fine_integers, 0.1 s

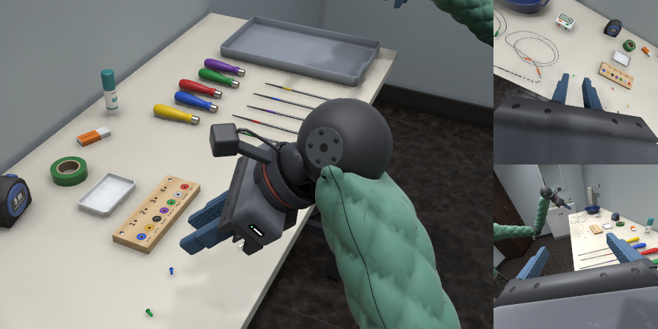R 704 -163 224, 9 99 -7, 100 -9 2, 110. L 708 519 184, 70 16 -70, 26 -97 4, 26. Camera 464 926 647, 33 -72 -61, -91 -42 1
70450,-16290,22392,-13190,-12331,-12501,11000,70844,51870,18439,-28101,-3877,-11894,2649

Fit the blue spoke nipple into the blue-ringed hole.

70406,-16340,22402,-13181,-12333,-12519,11000,72747,49926,15837,-28386,-4144,-10406,2649
